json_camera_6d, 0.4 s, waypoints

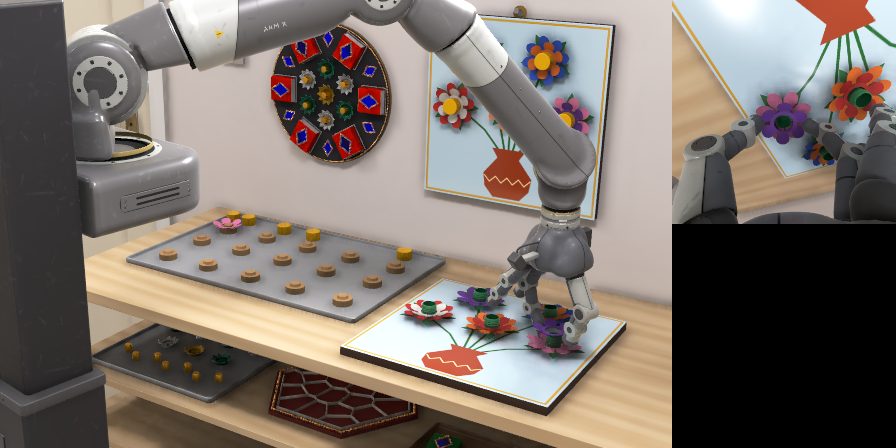R 351 161 1595, 3 92 39, -53 -31 79, 51, tips 0 -39 176, 30 114 166, 0 35 178, -30 114 165. Base. Camera 1527, 1 -95 -32
{"arm": {"position": [0.351, 0.161, 1.595], "rotation": [-0.849, 0.229, -0.477, -0.528, -0.314, 0.789], "gripper": 0.051, "thumb": [0.000, -0.039, 0.176], "index": [0.030, 0.114, 0.166], "middle": [0.000, 0.035, 0.178], "ring": [-0.030, 0.114, 0.165]}, "base": [0.000, 0.000, 0.000]}

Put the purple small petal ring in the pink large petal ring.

{"arm": {"position": [0.354, 0.168, 1.599], "rotation": [-0.849, 0.229, -0.477, -0.528, -0.314, 0.789], "gripper": 0.036, "thumb": [0.000, -0.037, 0.175], "index": [0.030, 0.114, 0.166], "middle": [0.000, 0.033, 0.177], "ring": [-0.030, 0.114, 0.166]}, "base": [0.000, 0.000, 0.000]}
